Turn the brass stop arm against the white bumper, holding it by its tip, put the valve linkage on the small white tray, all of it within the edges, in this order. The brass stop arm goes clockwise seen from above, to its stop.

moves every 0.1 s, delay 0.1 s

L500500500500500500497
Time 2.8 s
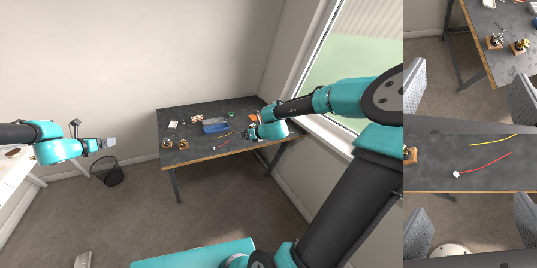C542 R562628390460568561589513543094 L384618368523553582597484483094

L505500503500499500500
L513501509500498500493
L523503515499497500500
L531505521498497500493
L537507525497496500500
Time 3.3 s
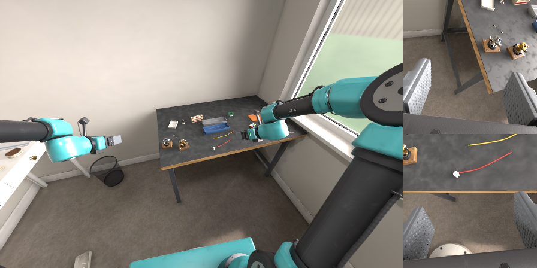C542 R562628390460568561589513543094 L392619373520554582598483487080

L540509526496495500492
L541510526495495501500
L542511527495495501493
L542512527495494501500
L540513526494494502492
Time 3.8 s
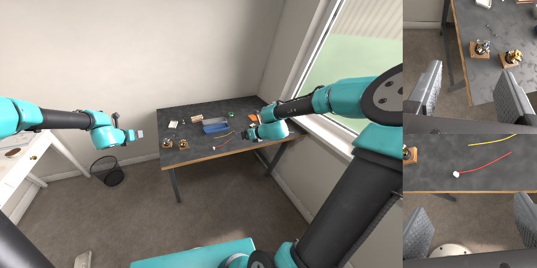C542 R562628390460568561589513543094 L414625388512561578599484498062

L541514527493495502500
L540515526493495502493
L540516526492494502500
L540516526492494502500
L539517525492494502500
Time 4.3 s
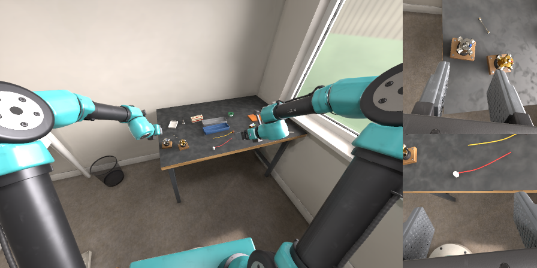C542 R562628390460568561589513543094 L437633402500572569599489511046

L540519525492493501500
L539520525491493501500
L538522524491493501500
L536523522491493501500
L532524520491494500500
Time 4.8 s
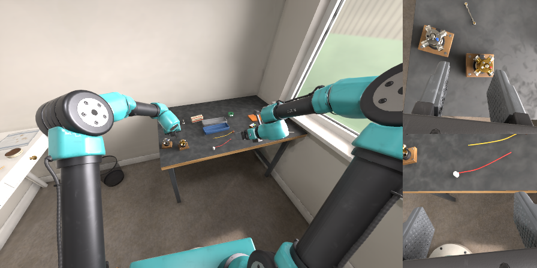C542 R562628390460568561589513543094 L459645416490583555597495526046

L526523516492494500500
L520523512493495500500
L513520508494496499500
L506516504495497499500
L502510501497498500500
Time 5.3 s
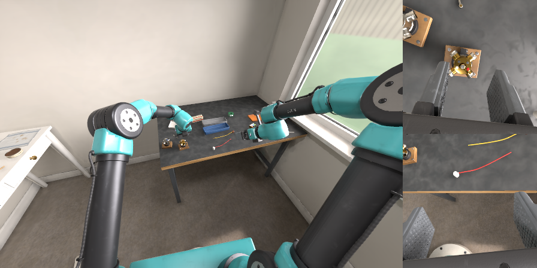C542 R562628390460568561589513543094 L470657422485590542593499535046

L501504500
hold
hold
L501504498500500500497
L502509495
L502513493500500500497
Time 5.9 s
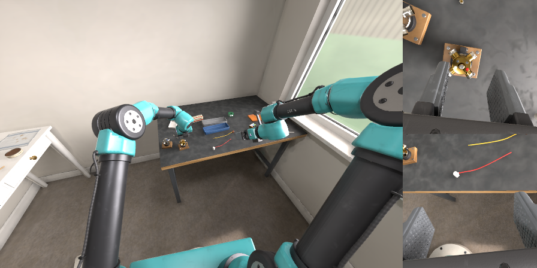C542 R562628390460568561589513543094 L470659422484590540593500537043

L502515493
L502516493500499500497
L502516494
L502515496500500500497
L501514497
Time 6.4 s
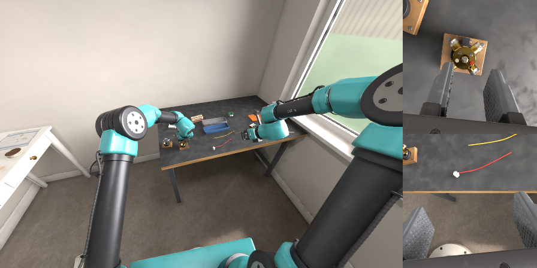C542 R562628390460568561589513543094 L472667418484590540593500537037

L501511498500500500497
L500508500
L500504501500500500497
hold
L500499500500500500497
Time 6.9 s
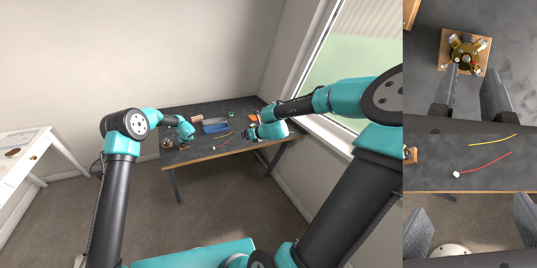C542 R562628390460568561589513543094 L472673418484590540593500537028

hold
L500500500500500500497
hold
L500500500500500500497
hold
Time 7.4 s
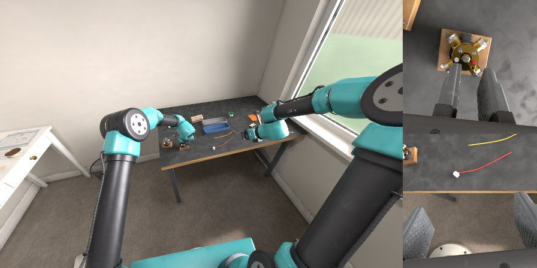C542 R562628390460568561589513543094 L472673418484590540593500537022

L500500500500500500497
hold
L500500500500500500497
hold
L500500500500500500497
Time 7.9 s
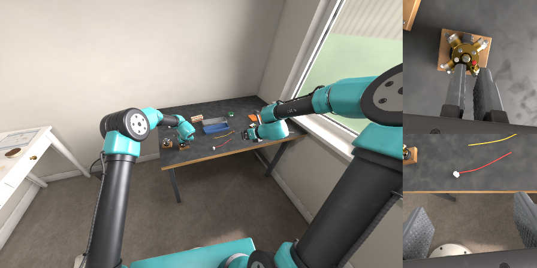C542 R562628390460568561589513543094 L472673418484590540593500537013

hold
L500500500500500500497
hold
L500500500500500500497
hold
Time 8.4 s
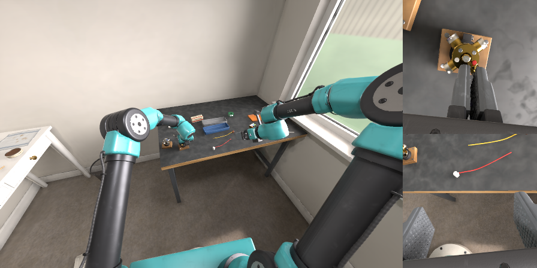C542 R562628390460568561589513543094 L472673418484590540593500537005

hold
L500500500500500500508
hold
hold
hold
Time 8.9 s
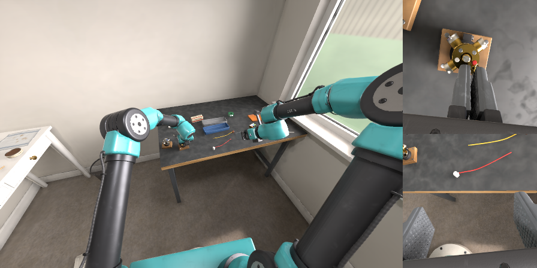C542 R562628390460568561589513543094 L472673418484590540593500537005

hold
L500500499
L499500498
L498500497
L498500497
L497500497
L496500497
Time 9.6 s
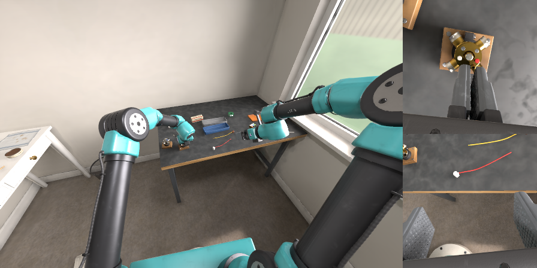C542 R562628390460568561589513543094 L471673417484590540593500537005

L495500498
L495500499500500500500
L495500500
L496500501
L496500501
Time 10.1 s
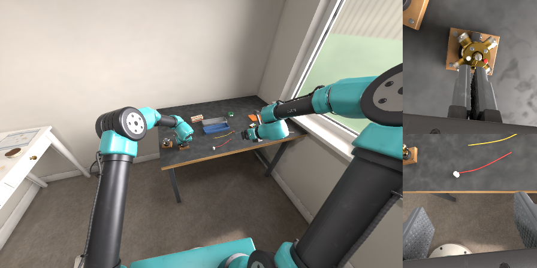C542 R562628390460568561589513543094 L469673416484590540593500537005

L496500501
L497500501
L498500501
hold
hold
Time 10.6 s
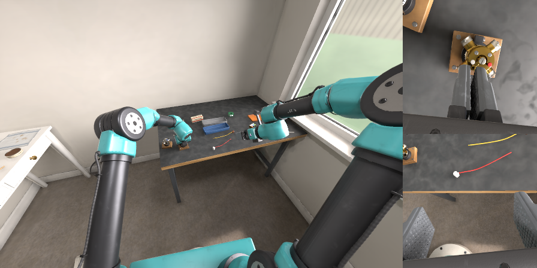C542 R562628390460568561589513543094 L468673416484590540593500537005

L499500500500500500517
hold
hold
hold
L500500500
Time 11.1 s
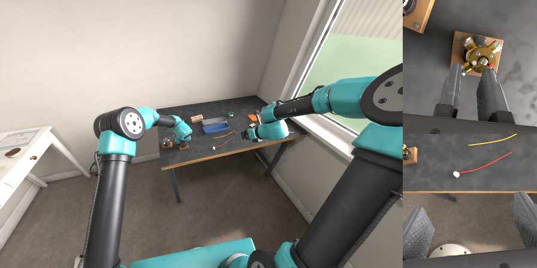C542 R562628390460568561589513543094 L468673416484590540593500537022

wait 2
L500493500501500500500
L500485502502499500507
L497478507503498501500
L492476514505496502511
L486481525506492504500
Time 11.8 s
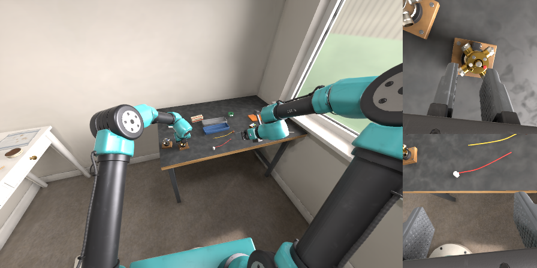C542 R562628390460568561589513543094 L467665418483589543592499539033

L482489535507489506506
L479497540508487506500
L479502539508487506500
L481506535507487506500
L484509530507488505500
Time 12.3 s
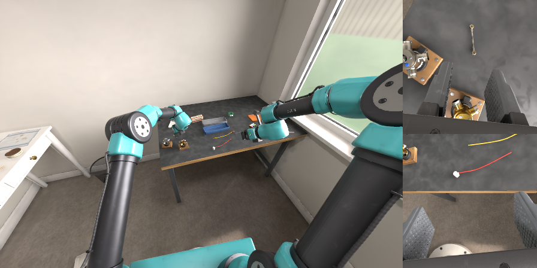C542 R562628390460568561589513543094 L457662438464580548582502558040

L486513526507490505500
L489515520506491505500
L492516514504492504500
L494516510503494503500
L497514506502495502500
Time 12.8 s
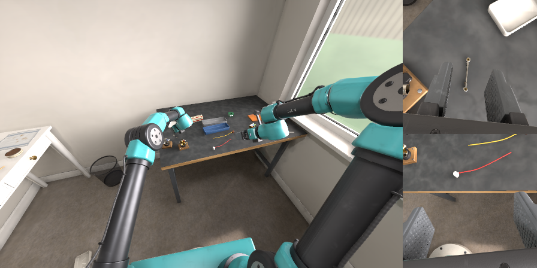C542 R562628390460568561589513543094 L450669449450572548570501571040

L499511503501497502500
L500506501
L500502500
hold
hold
L499505501500500500497
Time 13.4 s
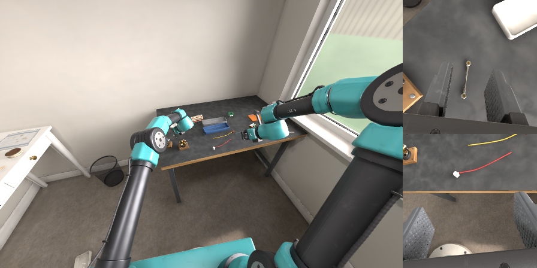C542 R562628390460568561589513543094 L450673450447570547567502574040

L499510501
L498515502500500500497
L498516502
L499517501500500500497
L500514501
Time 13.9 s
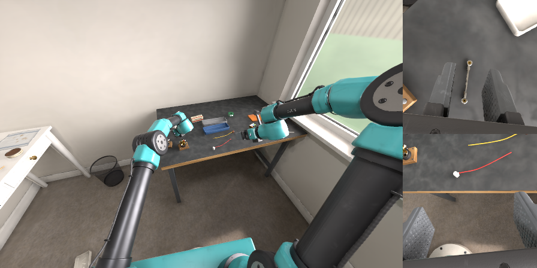C542 R562628390460568561589513543094 L449680451447570547567502574031

L499511501500500500497
L499509500
L500505500500500500497
hold
L500500500500500500497
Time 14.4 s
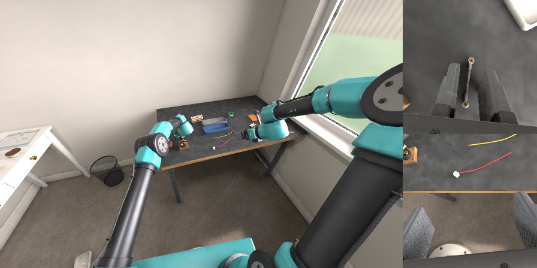C542 R562628390460568561589513543094 L449684451446570547567502574025

hold
L500500500500500500497
hold
L500500500500500500497
hold
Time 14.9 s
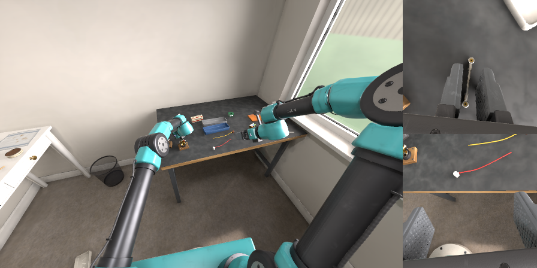C542 R562628390460568561589513543094 L449684451446570547567502574016

L500500500500500500497
hold
L500500500500500500497
hold
L500500500500500500497
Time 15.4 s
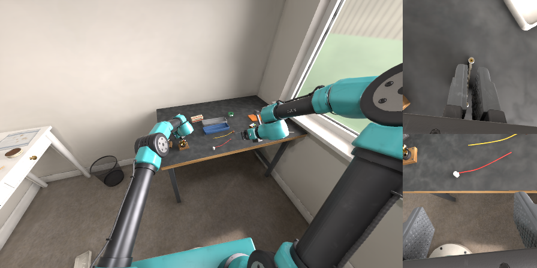C542 R562628390460568561589513543094 L449684451446570547567502574010

hold
L500500500500500500497
hold
hold
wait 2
L500493501500500500508
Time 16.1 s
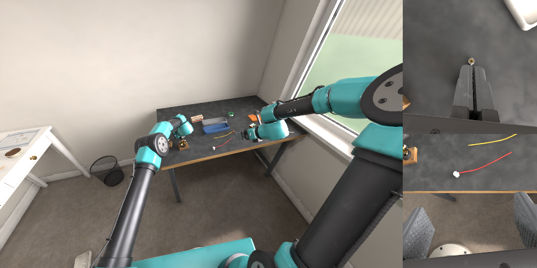C542 R562628390460568561589513543094 L449684451446570547567502574001

L499486502501501500500
L496481509501505499500
L494484517501509497500
L494490523501512496500
L496496526501516497500
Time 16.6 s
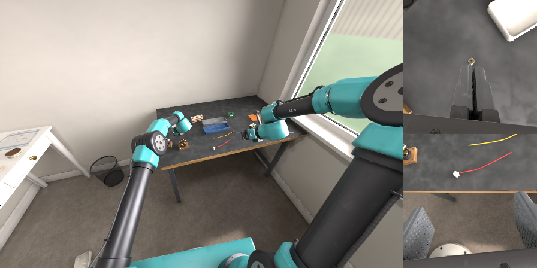C542 R562628390460568561589513543094 L447677455451571551572500569002

L497499526502517498500
L497500525504517499500
L496500525505517500500
L494498525507517501500
L494497524508516503500
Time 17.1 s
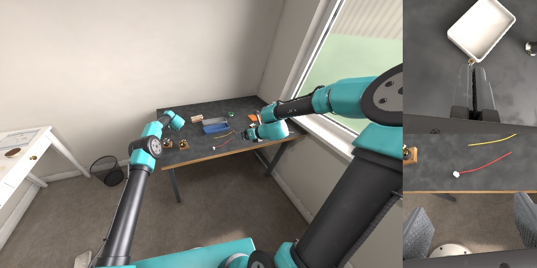C542 R562628390460568561589513543094 L445676469472569566590495544002

L492496523509515504500
L491496520510513505500
L488496518511512506500
L489496515510509506500
L489496512509507506500
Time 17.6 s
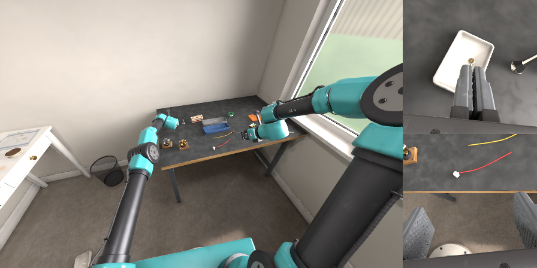C542 R562628390460568561589513543094 L441674481486555582598498518002

L492498509508506506500
L492500507507504505500
L495500505505503503500
L496500503503502503500
hold
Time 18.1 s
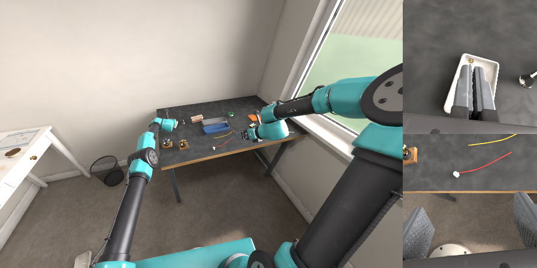C542 R562628390460568561589513543094 L437673485490543590600505508002

hold
hold
L503505500
L506510499499501499500
L508513498
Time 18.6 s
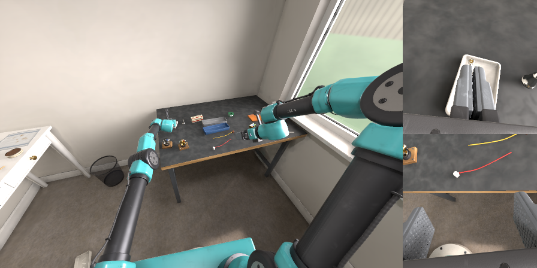C542 R562628390460568561589513543094 L437674485491542590600507507002

L507514498499500500500
L506514498498500500500
L503511498
L501508499
L501507500500500500511
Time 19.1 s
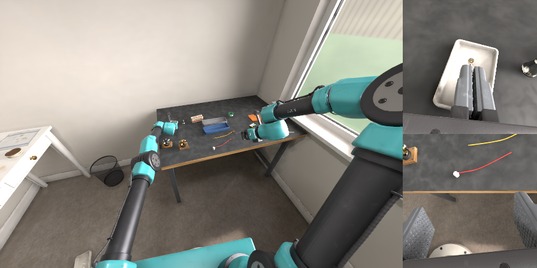C542 R562628390460568561589513543094 L440681484491544589600506507002

hold
hold
L499499500
hold
hold
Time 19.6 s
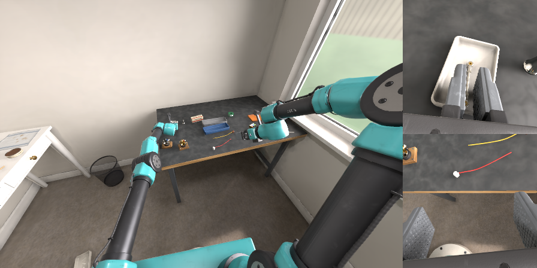C542 R562628390460568561589513543094 L440682484491544589600506507013

hold
L499492501
L499484503501500500507
L499476503
L499473502500499499515
L500468499498498498500
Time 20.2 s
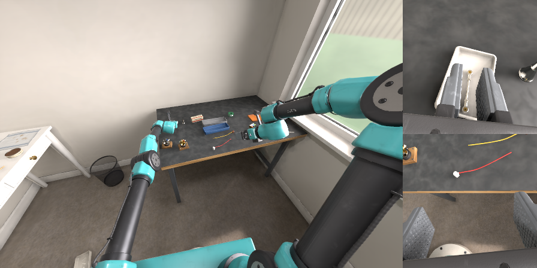C542 R562628390460568561589513543094 L439676485491543590600506507020

L502470494494497496511
L502471489491496495500
L502478485490496495505
L503482485491496497500
L502484487493496498500
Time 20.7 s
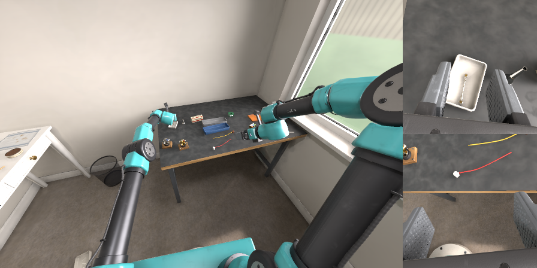C542 R562628390460568561589513543094 L440661481489553584599500512044

L500487490495497498500
L499491493497498499500
L501495497
hold
L500501500
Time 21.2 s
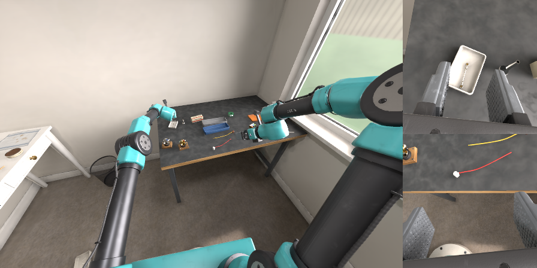C542 R562628390460568561589513543094 L440654477487560579598499517044

hold
hold
hold
hold
hold
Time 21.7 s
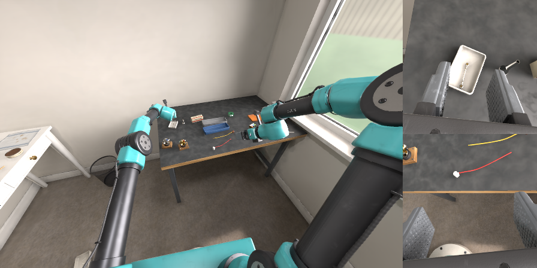C542 R562628390460568561589513543094 L440654477487560579598499517044

hold
hold
hold
hold
hold
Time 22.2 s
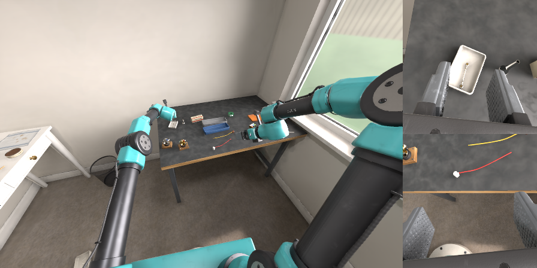C542 R562628390460568561589513543094 L440654477487560579598499517044

done
